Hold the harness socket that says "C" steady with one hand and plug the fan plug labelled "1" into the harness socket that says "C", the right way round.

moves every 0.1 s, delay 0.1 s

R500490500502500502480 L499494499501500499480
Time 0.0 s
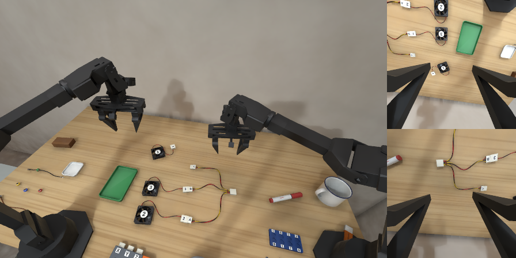C542 R531624358501600499400501507066 L445598361499600499400499507066

R498492501501502502500 L502497503502499499500
R495495503499506502500 L507501508504498499500
R490499505497512502500 L514507515505497498500
R486503507495517503500 L520512521507496498500
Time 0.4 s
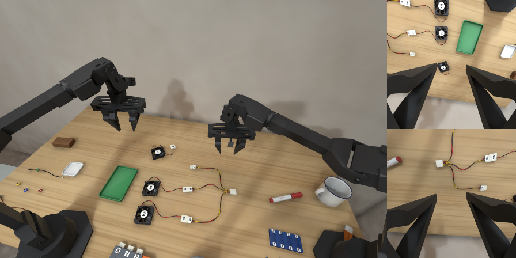C542 R531623358501600498401501510046 L445599362499600501400499506046

R483506509493520503500 L523515526508495498500
R483508510493521504500 L524516528509495499500
R482509511493522504500 L524517528509495499500
R481510511494522505500 L524518528509494499500
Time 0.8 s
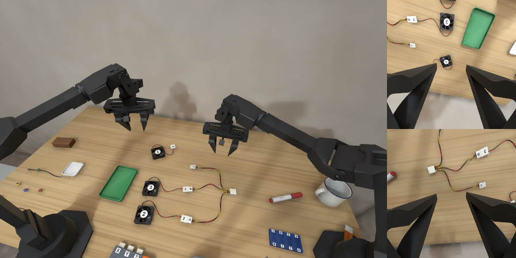C542 R526627360498600491405501531046 L452605369499600507400499501046

R481510511494522506500 L523519527509494498500
R481510511494522507500 L522520526510494498500
R482511510494523507500 L522521526510494499500
R483513509494523506500 L522523525510494499500
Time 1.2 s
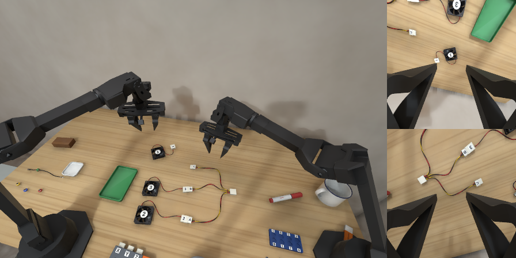C542 R521632362491598485415500553046 L458612377499599515400500494046

R484514508494523506500 L522526524509495500500
R484513508495522507500 L521528523509495500500
R484506509496522509500 L519529521509495501500
R486498508497522510500 L518529520509494501500
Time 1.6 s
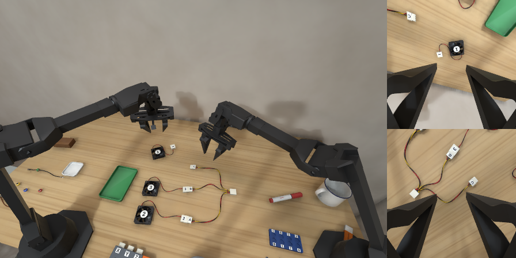C542 R515638365480596482433500574046 L465622384497597525401500487046

R487495507498523511500 L517530518509494501500
R487496507498523511500 L516531518508494501500
R487495507499523511500 L515532517508495501500
R487492508500523512500 L514532516509495501500
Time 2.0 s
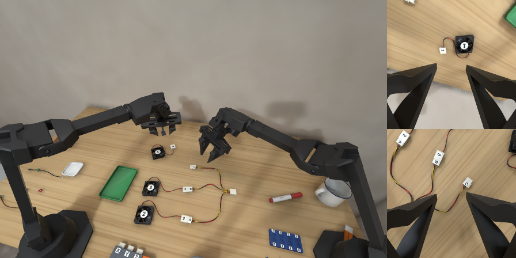C542 R512644366470594482450501587046 L469631389494595531402500481046

R488491508500523513500 L513532515509495501500
R489492508501523513500 L513533513509495502500
R489492507501523513500 L511533513509495502500
R488493506502522513500 L510534512509495502500
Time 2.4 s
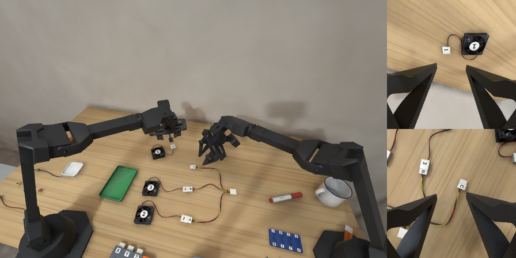C542 R509650368459590488473501596046 L472642394490592538403500474046

R488492505503521512500 L508532511508495502500
R489491505503520512500 L507530509507495502500
R490488503503517510500 L506525507506496501500
R492485503503513509500 L505519506506498501500
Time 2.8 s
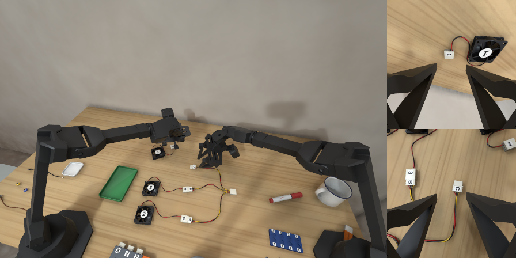C542 R506656369450587497495501600046 L474653397485588544405500468046

R493481503504509508500 L504511505504499500500
L503505503503500500500
hold
hold
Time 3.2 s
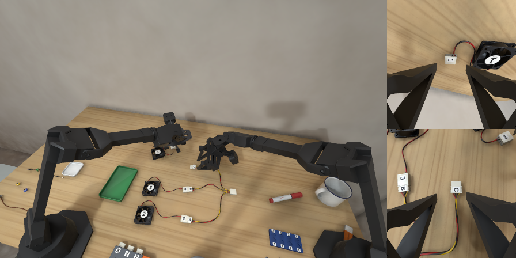C542 R505659370447585502505500600046 L475657398483587547406500466046

R496471502
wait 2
R494483504503501503490 L499499504501501500490
R492495505502503502500 L498503508501502500500
R490501507502504501500 L496508513
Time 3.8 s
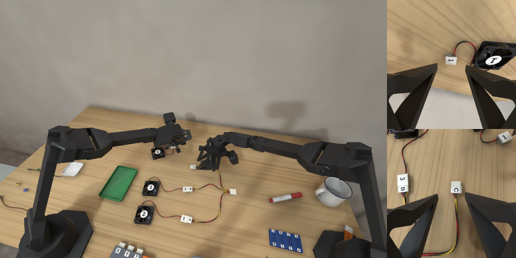C542 R505659370447585503505500600038 L475658398483587547406500466040

R488507508502505501500 L496512516500503499500
R488511508501504501500 L496515516
R489510507501504502500 L498516514501501498500
R492509505 L499514510
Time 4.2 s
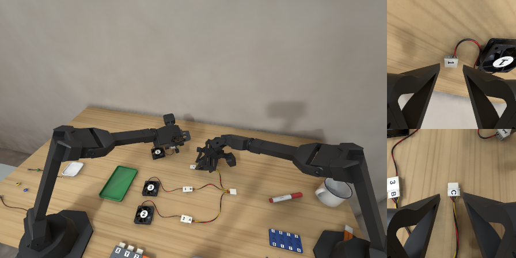C542 R503664371448585505510500599036 L474663402484587547405500468036

R495507503501501502500 L500511506
L500506504
R497499501501500501500 L500502503
hold
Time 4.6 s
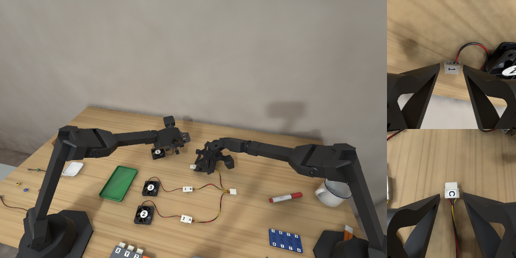C542 R502667372447585506511500599036 L474666403485587547405501468037

hold
hold
R498497501501500501464 L500500503501500499464
hold
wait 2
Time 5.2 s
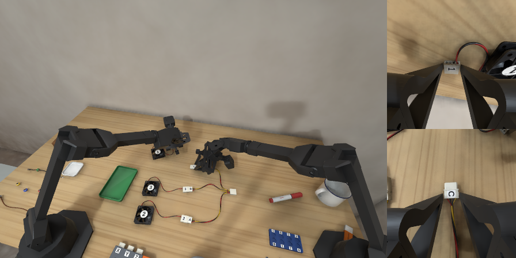C542 R502667372447585506512500599023 L474666403485587547405501469024

hold
hold
R497488501502500501500 L501491501501502498500
R495474502503500503500 L503474501502505497500
R494464504504500504500 L505462500502511496500
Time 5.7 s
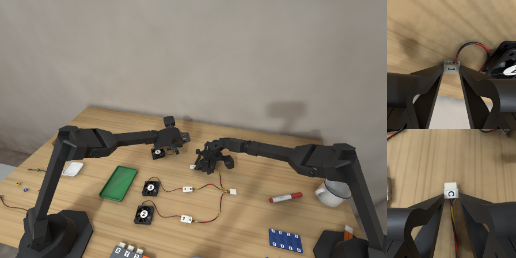C542 R502667372447585506512500599022 L474666404486587548404501471023

R493459505504501504500 L506455498503517496500
R492457506504502504500 L507452498504522495500
R490457508504503505500 L506456497504524495500
R490464508504503504500 L505463496504525496500
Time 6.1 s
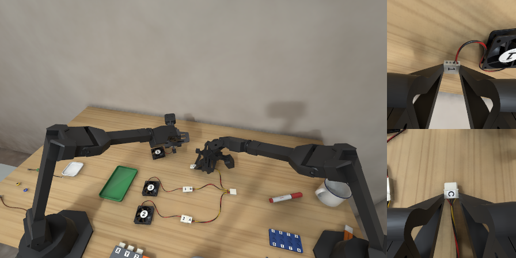C542 R502666372448585506513501599022 L475661402494587549401500488023

R490475509503504503500 L504467496504525496500
R491481509503504503500 L504469496504525496500
R491484509503505503500 L505471496504525496500
R491487508502505502500 L505472496504525496500
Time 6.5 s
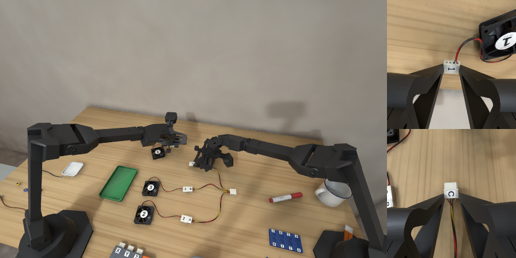C542 R501663374448585509518501598022 L476658400508587548401500516023

R491488509502505502500 L505473496504525496500
R490490509502504502500 L505474496504524495500
R490492509502504502500 L505475496505524495500
R490493509502504502500 L505475496505524495500
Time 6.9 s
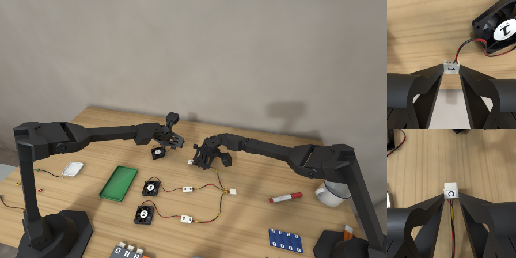C542 R500662375448585512523500597022 L477657397521587544410500543023

R489493509502505502500 L504476496504524496500
R488493509502504502500 L504477496504524496500
R488493508502504502500 L504479495503524496500
R489494507 L504483494502524497500
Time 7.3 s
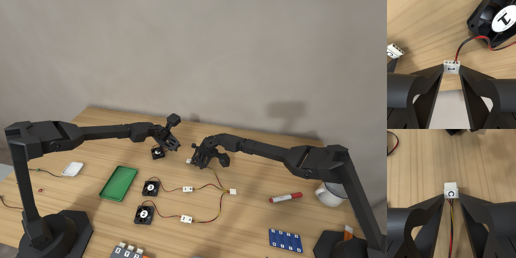C542 R498663377449585514527500596022 L477657395532587537425499566023

R491494506502502502500 L505488494501524497500
R492493505 L505491494501524498500
R493491504 L505492494501524498500
L506493494500524498500
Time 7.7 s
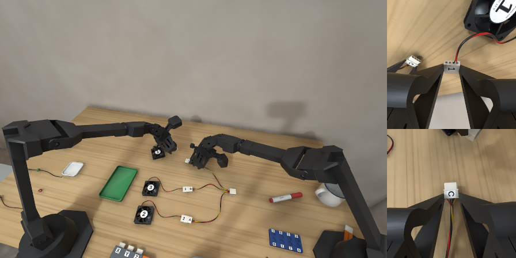C542 R497665378450585515529500596022 L478657392541587527447499585023

L507494494500524498500
R495488503 L507495494500524498500
R495484503502500503500 L507496494501524498500
R496482503 L507496494501524498500
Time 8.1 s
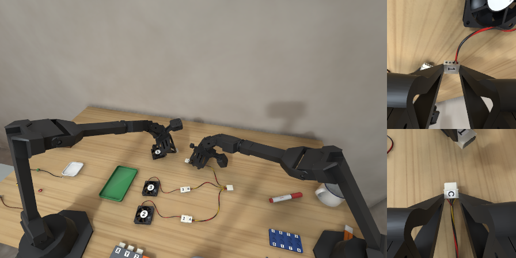C542 R496664378449585515529500596022 L480657388547587513475499597023

L508497495500524498500
R496482503 L508498494500525498500
L509498494500525498500
L510499493501524498500
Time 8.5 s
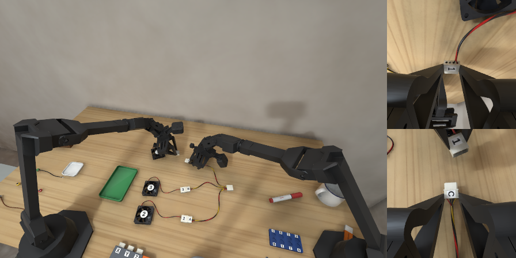C542 R496664378449585515530500596022 L481659386549587499503500600023

L511500492501522498500
R496482503503500503500 L511500492501519498500
L511500493501516498500
L510498495501511499500
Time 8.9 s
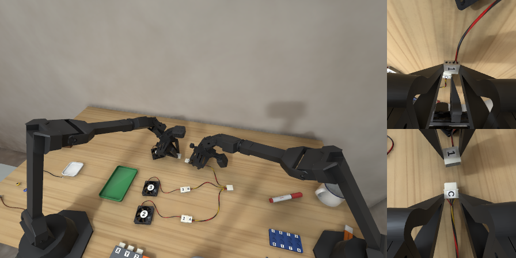C542 R496664378449585515530500596022 L484661383548587488525500597023

hold
hold
hold
L504494502501501498500
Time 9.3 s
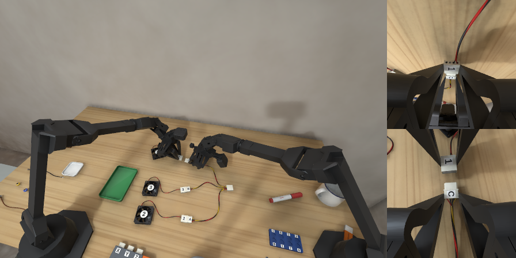C542 R496664378449585516530500596022 L485661382547587485529500596023

hold
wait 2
L505494501501502499500
L507496501
L508497500501503499500
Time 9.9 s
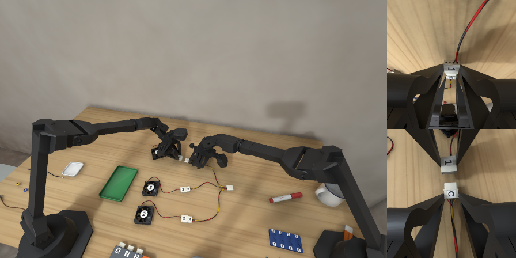C542 R496664378449585516530500596022 L485662382548587485530500595023

L509497500501503499500
L508496500501503499500
L508496501501503499500
hold
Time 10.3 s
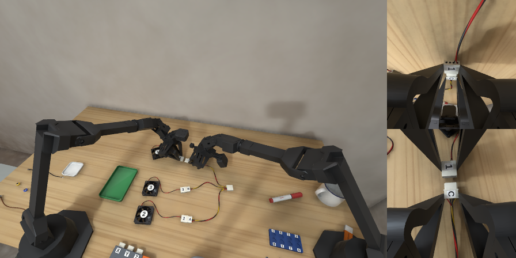C542 R496664378449585516530500596022 L486663381547587484532501595023

hold
hold
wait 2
L505493503502500499500
L506494503502499499500
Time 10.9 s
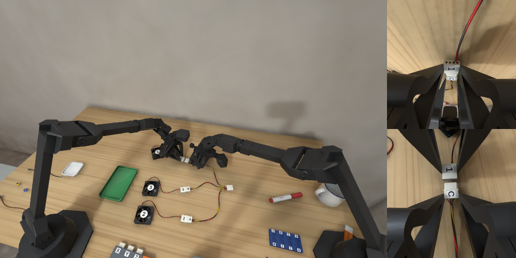C542 R496664378449585516530500596022 L487663381547587483533501594023

L507494503
L507494503
L508493503
L508493503
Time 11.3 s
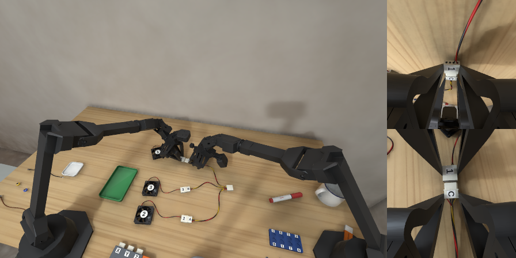C542 R496664378449585516530500596022 L487663381546587483533501595023

hold
hold
hold
R496481503 L505494503503500499500
R496480503 L505495503503501499500
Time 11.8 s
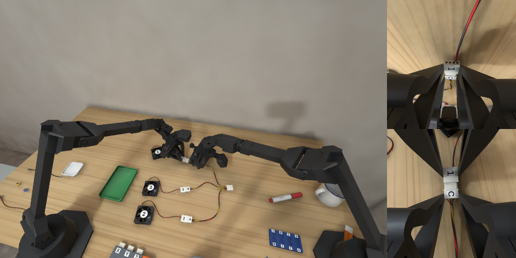C542 R496664378449585516530500596022 L488663381546587483533501595023

R496479503503500503500 L505495503504501500500
R495478503 L505496503504502500500
R495477503
L505495502
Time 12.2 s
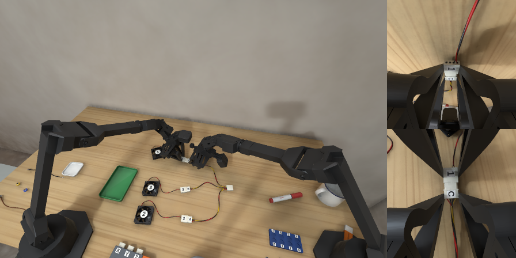C542 R496664378449585516530500596022 L488664381545588485534499594023

L505495502503501499500
R494476503
hold
hold
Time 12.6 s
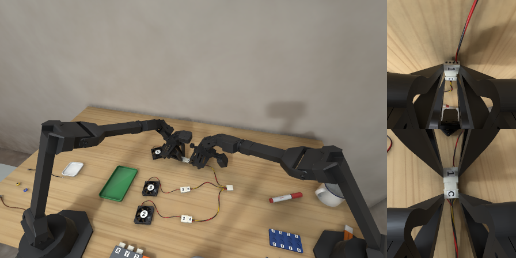C542 R497665378450585516530500596022 L489664381545588485535498594023

R494477503 L503494502501500498500
R494478504 L503493502500499498500
R495479504 L503492502499498497500
L503492501498498497500
R495480503 L503491501498498497500
R496481503 L502492501498498498500
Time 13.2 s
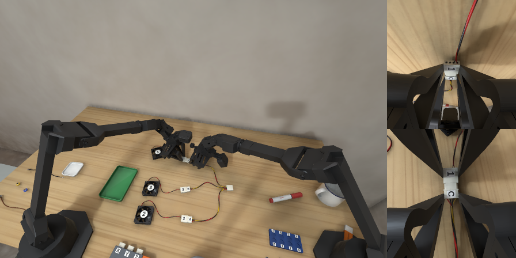C542 R497664379450585516530500596022 L489664381546588485534499594023

R496481503502500503500 L503492501
L503492501499499498500
hold
hold
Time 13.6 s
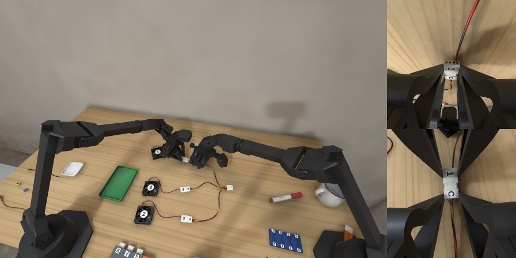C542 R497664379449585516529500596022 L489663381546587484532500595023

hold
R496477503503500504500 L506492500
R494473502 L509491499
R492469502504500506500 L514490496501501497500
R489464501505499507500 L519489492501502495500
R487462500505499508500 L523488489500503494500
